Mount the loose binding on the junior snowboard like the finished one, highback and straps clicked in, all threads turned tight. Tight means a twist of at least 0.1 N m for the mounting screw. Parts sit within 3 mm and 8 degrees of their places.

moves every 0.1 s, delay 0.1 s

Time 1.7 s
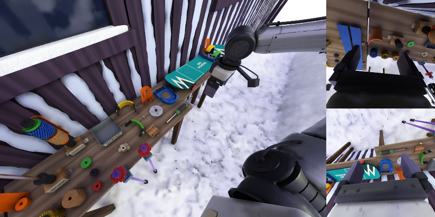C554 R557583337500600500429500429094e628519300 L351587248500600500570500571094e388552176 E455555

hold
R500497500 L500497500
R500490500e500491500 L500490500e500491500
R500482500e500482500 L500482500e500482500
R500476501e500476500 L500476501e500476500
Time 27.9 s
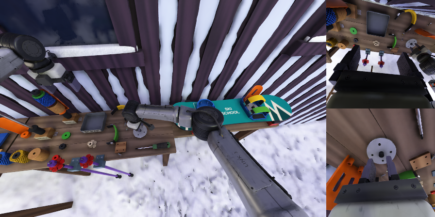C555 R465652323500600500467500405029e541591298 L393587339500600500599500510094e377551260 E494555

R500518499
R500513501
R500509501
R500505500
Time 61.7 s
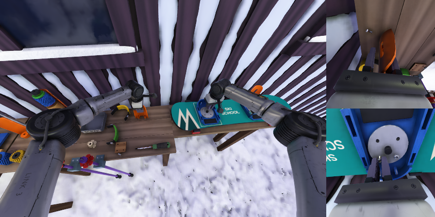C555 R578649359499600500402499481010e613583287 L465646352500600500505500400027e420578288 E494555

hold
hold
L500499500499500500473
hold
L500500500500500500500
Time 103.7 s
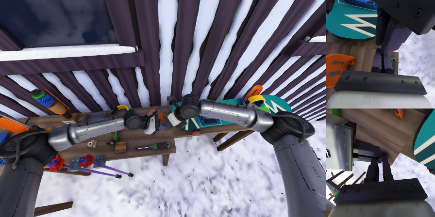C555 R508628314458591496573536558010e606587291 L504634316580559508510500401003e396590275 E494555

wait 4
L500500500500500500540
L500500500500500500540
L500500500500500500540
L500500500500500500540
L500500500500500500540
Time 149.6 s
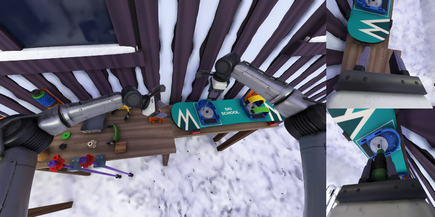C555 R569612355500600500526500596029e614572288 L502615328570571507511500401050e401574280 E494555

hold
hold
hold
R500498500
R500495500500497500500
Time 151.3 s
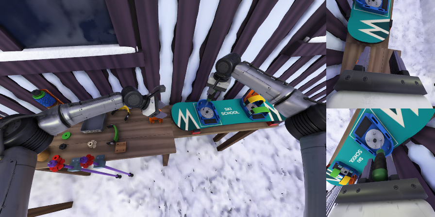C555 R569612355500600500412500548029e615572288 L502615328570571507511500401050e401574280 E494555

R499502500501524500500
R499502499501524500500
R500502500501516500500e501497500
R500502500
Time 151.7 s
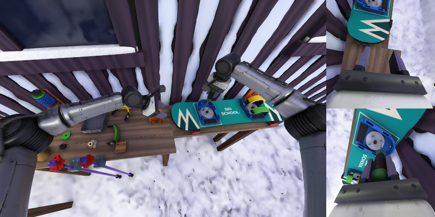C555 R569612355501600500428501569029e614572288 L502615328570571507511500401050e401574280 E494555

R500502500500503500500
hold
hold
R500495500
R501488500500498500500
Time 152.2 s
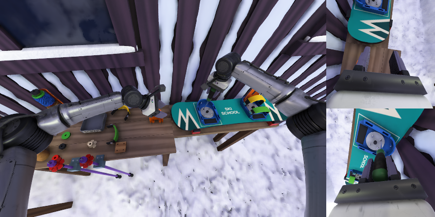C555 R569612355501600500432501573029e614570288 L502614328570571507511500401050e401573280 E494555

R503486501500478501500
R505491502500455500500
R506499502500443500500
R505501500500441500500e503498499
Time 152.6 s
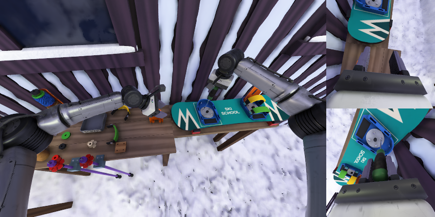C555 R570608355500600500413500549029e615569287 L502614328570571508511500401050e401573280 E494555

R506501501500440500500e502497499
R506500502500440500500e502498499
R506500502500441500500e501500499
R505501501500441499500e502500499
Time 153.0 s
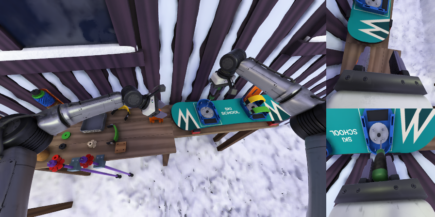C555 R572609356500600500403500477029e616569287 L502614328570571507511500401050e401573280 E494555

R505501501500440499500e502500499
R505500501500440500500e502499499
R505500501500440500500e502499499
R505500501500441500500e502499499
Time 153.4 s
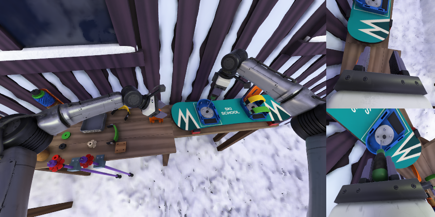C555 R574609356500600500463500407029e616569286 L502614328570571507511500401050e401573280 E494555

R505501501500440500500e502500499
R505500501500440500500e502500499
R505500500500440500500e503501498
R505500500500440500500e501501498
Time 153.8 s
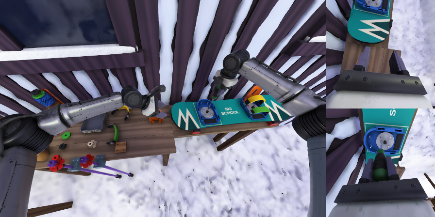C555 R577609357500600500545500411029e617569286 L502615328570571507511500401050e401573280 E494555

R504500500500440500500e502500500
R503500500500440500500e501499500
R501500500500440500500
R500501499500444500500
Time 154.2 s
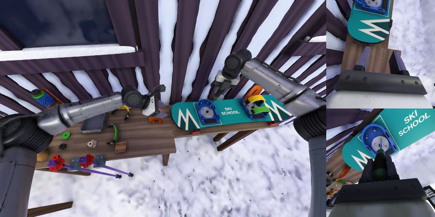C555 R578609357500600500597500476029e618569285 L502614328570571507511500401050e401573280 E494555

R500505499500464500500
R500507500500489500500
R500506500500520500500e501500499
R500503501500543500500e500498500
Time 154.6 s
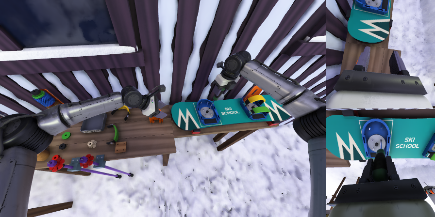C555 R578611356500600500596500528029e618570285 L502614328570571507511500401050e401573280 E494555

R500503501501555500500
R500502501501558500500
R500502500501558500500
R500502501500558500500e500500500
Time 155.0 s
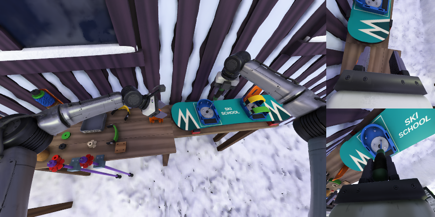C555 R578611357500600500592500460029e618570285 L502614328570571507511500401050e401573280 E494555

R500502501500557500500
R500502500500558500500
R500502500501558500500
R500502500501558500500e502500498
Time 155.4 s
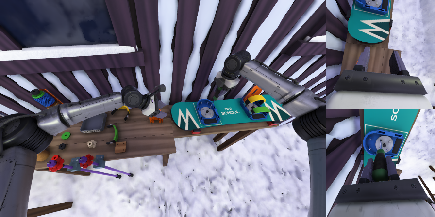C555 R579611357500600500543499410029e618570285 L502614328570571507511500401050e401573280 E494555

R500502500500558500500
R500502500500558500500
R500502500501557500500
R500502499501557500500e503500497
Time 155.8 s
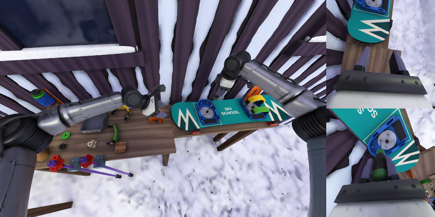C555 R579611357501600499455500411029e618570285 L502614328570571507511500401050e401573280 E494555

R501502499501558501500
R500502500501558501500
R500502500500558500500
R499502499501557500500e501499500
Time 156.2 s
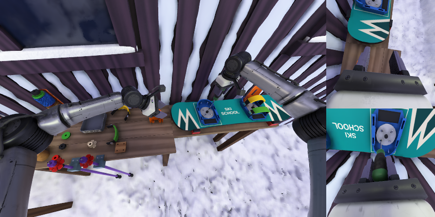C555 R579611356500600500404500472029e618571285 L502615328570571507511500401050e401573280 E494555

R500502499501557500500
R500502499501557500500
R499502500501558500500
R499502500501558500500e500499501
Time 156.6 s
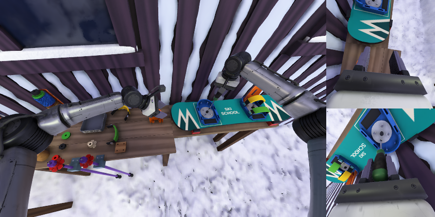C555 R579611356500600500409500541029e618571285 L502615328570571507511500401050e401573280 E494555

R499502500501558500500
R500502500501557500500
R499502500501557500500
R499502500501558500500
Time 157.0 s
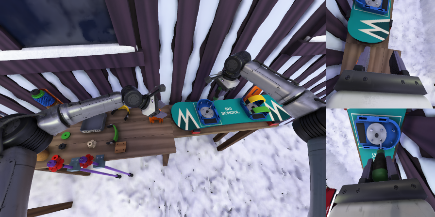C555 R579611356500600500467501594029e618571285 L502614328570571507511500401050e401573280 E494555

R499502500501558500500e501500499
R500502500501554500500
R500502501500535500500
R500502500500514500500
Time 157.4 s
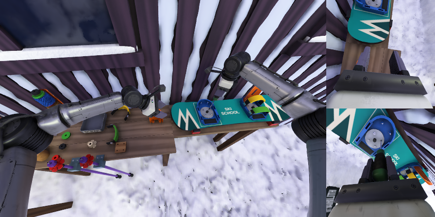C555 R578611356500600500553500584029e618571285 L502614328570571508511500401050e401573280 E494555

hold
hold
R500498500
R500495500500496500500
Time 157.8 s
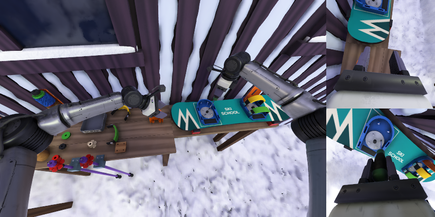C555 R578611356500600500564500577029e618572285 L502615328570571507511500401050e401573280 E494555

R500495500500476500500
R501497500500454500500
R501499500500443500500e501496500
R501500500500441500500
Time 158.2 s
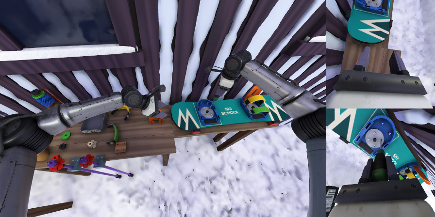C555 R579610356500600500535500594029e618571285 L502614328570571507511500401050e401573280 E494555

R501499500500440500500
R501499500500440500500
R501500501500440500500e500499500
R501501501500440500500
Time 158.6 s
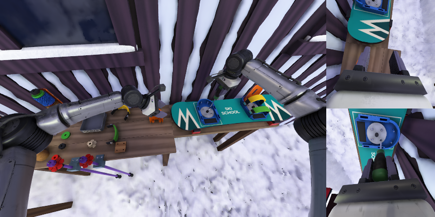C555 R579609356500600500453500588029e618570285 L502614328570571507511500401050e401573280 E494555

R500500501500440500500
R500500500500441499500e500498500
R500499500500440499500
R500499501500440500500
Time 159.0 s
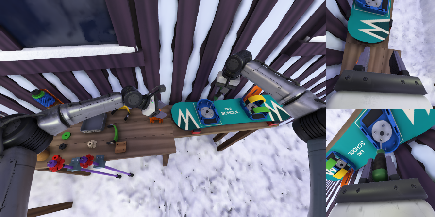C555 R579610356500600500405500533029e618570285 L502615328570571507511500401050e401573280 E494555

R500501501499440500500
R500500501500440500500e500498500
R499500501500440500500
R500499501500440500500
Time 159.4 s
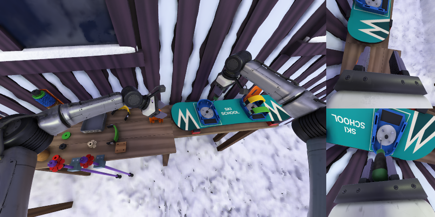C555 R579611357500600500419500441029e618571285 L502615328570571507511500401050e401574280 E494555

R499500500500440500500e500499500
R499500500500440500500
R499500500500440500500
R499500500500440500500e500499500
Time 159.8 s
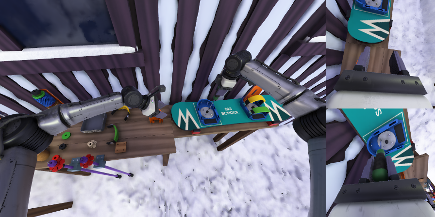C555 R579610357500600500491500400029e618570285 L502615328570571507511500401050e401573280 E494555

R500500500500440500500
R500500500500443500500
R500503500500463500500
R499506500501489500500
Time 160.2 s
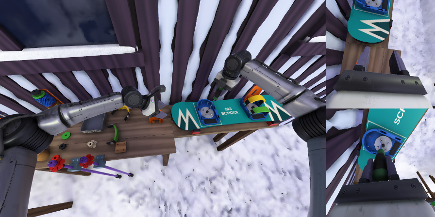C555 R579610357500600500568500427029e618570285 L502615328570571507511500401050e401573280 E494555

R500505500500522500500e501500499
R500502501500546500500e500497500
R500502500500558500500
R500502500501560500500
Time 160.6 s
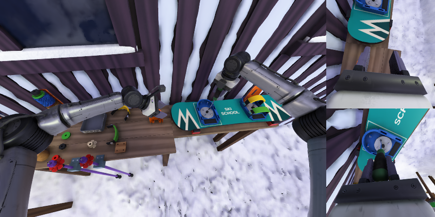C555 R579611357500600500554500416029e618570285 L502614328570571507511500401050e401573280 E494555

R501502500501561500500
R501502500501561500500
R500502500500561500500e501499499
R500502500501561500500
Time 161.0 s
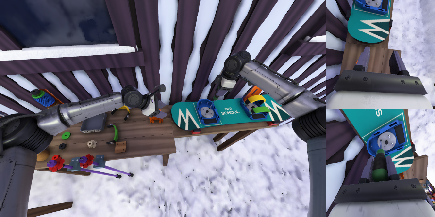C555 R579611357500600500482500402029e618571285 L502614328570571507511500401050e401573280 E494555

R500502500501561500500
R500502499501561500500
R500502499501561500500e501501500
R500502499501561501500
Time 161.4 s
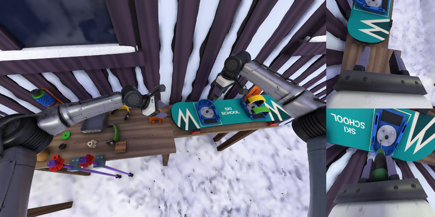C555 R579611356501600500409501459029e618571285 L502614328570571507511500401050e401573280 E494555

R500502500501561501500
R500502500501560500500e501502499
R499502500501560500500
R499502500501561500500e501501499
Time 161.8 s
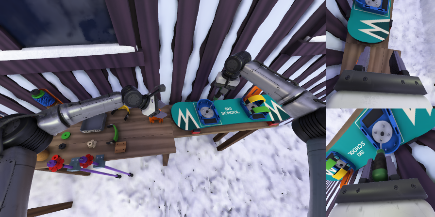C555 R579611356500600500405500532029e618571285 L502614328570571507511500401050e401573280 E494555

R500502500501561500500
R499502500501561500500e501501499
R499502500501561500500
R499502500501561500500
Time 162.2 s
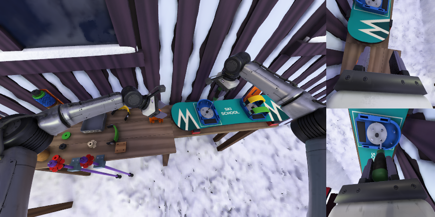C555 R579612356500600499461501592029e618572285 L502615328570571507511500401050e401574280 E494555

R499502500501560500500e501501499
R499502500501557500500
R500502500501537500500
hold
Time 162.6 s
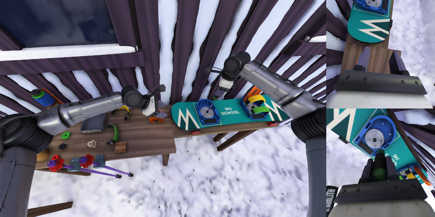C555 R578611356500600500552500585029e618572285 L502614328570571507511500401050e401573280 E494555

R500502500500503500500
hold
hold
R500498500
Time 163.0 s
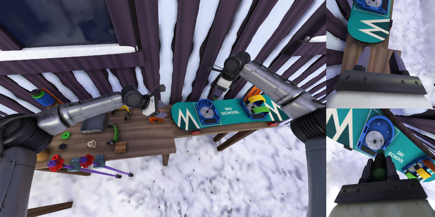C555 R578611356500600500563500577029e618572285 L502614328570571507511500401050e401573280 E494555

R500495500501496500500
R500494500500476500500
R501497500500455500500e502496498
R501500500500443500500
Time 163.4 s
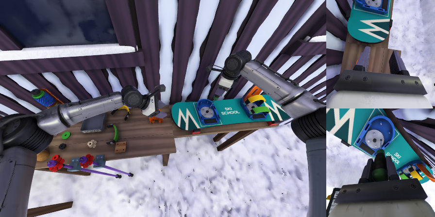C555 R578610356501600500553500585029e618571285 L502614328570571507511500401050e401573280 E494555

R501500500500440500500
R501500500499440500500
R501500500499440500500e501496499
R501500500500441500500
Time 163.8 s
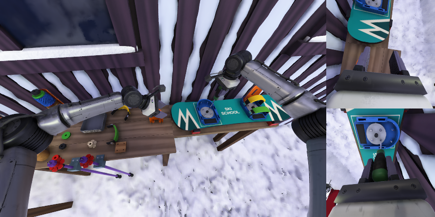C555 R579610356500600500463500593029e618571285 L502614328570571507511500401050e401573280 E494555

R501499501500440500500
R500500501500440500500
R500500501500440500500
R500500501500440500500e500497500
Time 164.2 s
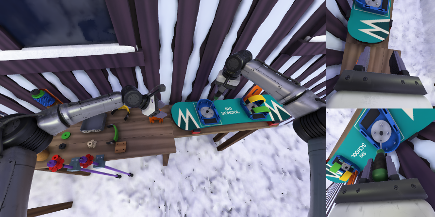C555 R579610356500600500406500533029e618570285 L502614328570571507511500401050e401573280 E494555

R500500501500440500500
R500499501500440500500
R500500500500440500500
R500500500500440500500e501498499
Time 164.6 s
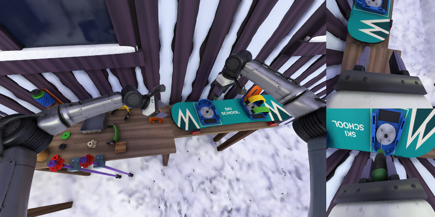C555 R579610357500600500413500450029e618570285 L502614328570571507511500401050e401573280 E494555

R500500500500440499500
R499499501500440499500
R498500501500440500500
R499500500500440500500e501498499
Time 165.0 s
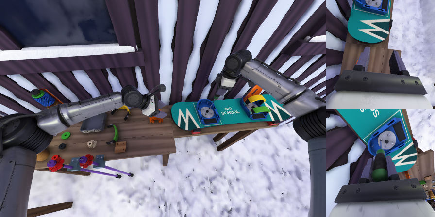C555 R579610357501600500481500402029e618570285 L502614328570571507511500401050e401573280 E494555

R500500500500440500500
R500499500500440500500
R499501500500444500500
R499503500500464500500
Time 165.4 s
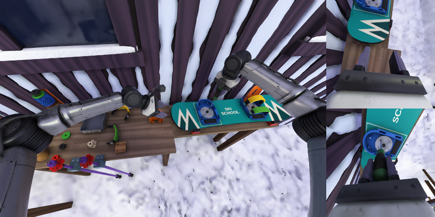C555 R579610357500600500561500421029e618570285 L502614328570571507511500401050e401573280 E494555

R500506500500489500500e501500499
R500505500500521500500e500500500
R500502501500545500500e500498500
R500502500500557500500
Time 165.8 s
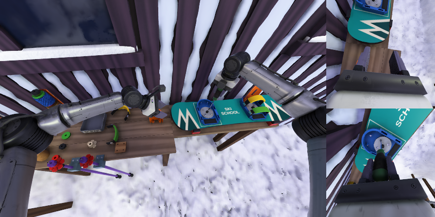C555 R579612357500600500569500427029e618570285 L502614328570571507511500401050e401573280 E494555

R501502500501561500500
R501502500501561500500
R501502500501562500500
R500502500500561500500e501499499
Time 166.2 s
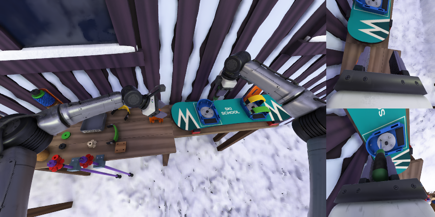C555 R579611357500600500483500402029e618570285 L502614328570571507511500401050e401573280 E494555

R500502500501561500500
R500502499501561500500
R500502499501561500500
R500502500501561501500e501501500
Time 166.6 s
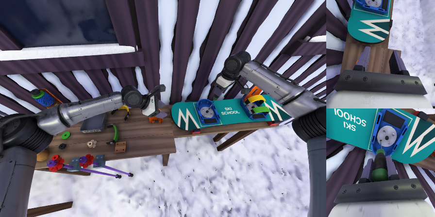C555 R579611357501600500420500440029e618570285 L502614328570571507511500401050e401573280 E494555

R500502500501561501500
R500502499501561500500
R500502499501561500500
R500502500501560500500e502500498
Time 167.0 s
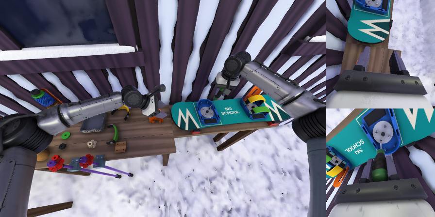C555 R579611356501600500405501532029e618571285 L502614328570571507511500401050e401573280 E494555

R500502500501561500500
R499502500501561500500
R499502500501561500500
R499502500501561500500e501501499
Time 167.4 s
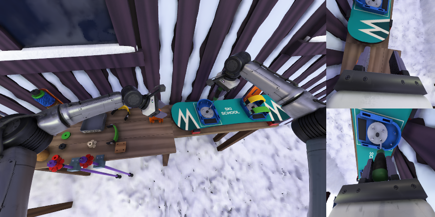C555 R579611356500600500462501592029e618571285 L502614328570571507511500401050e401573280 E494555

R499502500501561500500
R499502500501561500500
R499502501501557500500e500501500
R500502500501537500500
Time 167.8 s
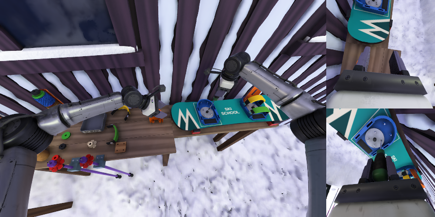C555 R578612356500600500545500590029e618572285 L502614328570571507511500401050e401573280 E494555

hold
R500502500
R500502501500501500500
hold
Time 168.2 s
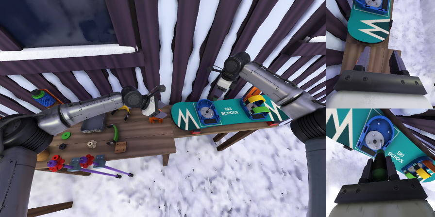C555 R578612356500600500563500578029e618572285 L502615328570571507511500401050e401573280 E494555

R500502500
hold
R500498500
R500495500501496500500
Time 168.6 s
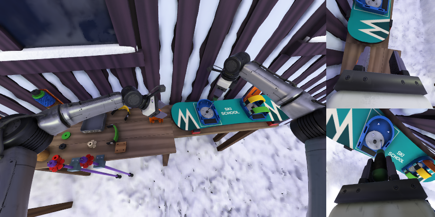C555 R578612356500600500564500577029e618572285 L502615328570571507511500401050e401573280 E494555

R500494500501476500500
R501497500500454500500
R501500500499443500500e500498500
R501500500500441500500
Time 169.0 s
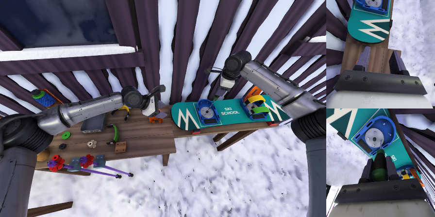C555 R579610356500600500525500597029e618572285 L502615328570571507511500401050e401573280 E494555

R501500500500440500500
R501499500500440500500
R500500500500440500500e501497499
R500500500500440500500
